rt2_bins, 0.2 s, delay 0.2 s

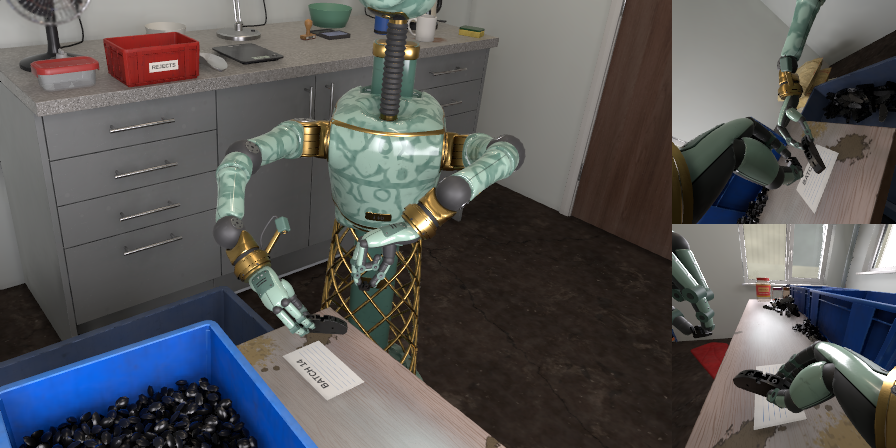R 565 -96 817, -12 68 -72, 97 22 5, 11, tips 13 27 105, 17 51 105, 3 51 106. L 530 -4 889, 21 -18 -96, -34 91 -25, 7, tips 15 -26 105, 13 -54 105, 5 -37 56. Camera 1433 17 1474, -88 -8 -47, -12 99 6

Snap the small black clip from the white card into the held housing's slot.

0 121 135 134 123 124 140 255 128 128 128 128 128 128 128 128 128 128 118 124 129 137 132 255 128 128 128 128 128 128 128 128 128
